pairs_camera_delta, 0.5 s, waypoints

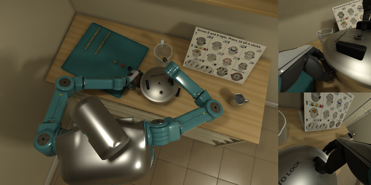R 218 -73 1300, -24 34 91, 96 -7 28, 49, tips 16 14 124, 22 78 125, 5 78 125. L 9 -73 1374, 45 38 81, -30 92 -27, 54, tips 15 -13 124, 21 -81 125, 4 -82 126. Base. Camera 1395, -5 -30 -95

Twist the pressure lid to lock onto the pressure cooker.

R: position x=+1 y=+30 z=-5 rotation rx=+0.4 ry=+5.3 rz=+17.6 grip=-14 thumb thumb_x=+2 thumb_y=+26 thumb_z=-5 index index_x=-1 index_y=-20 index_z=-5 middle middle_x=+0 middle_y=-12 middle_z=-3 | L: position x=+0 y=+1 z=+2 rotation rx=-0.1 ry=-0.4 rz=-0.3 grip=-14 thumb thumb_x=+2 thumb_y=-30 thumb_z=-6 index index_x=-1 index_y=+21 index_z=-3 middle middle_x=+0 middle_y=+12 middle_z=-2 | base forward=+0 left=+0 turn_left=+0.0
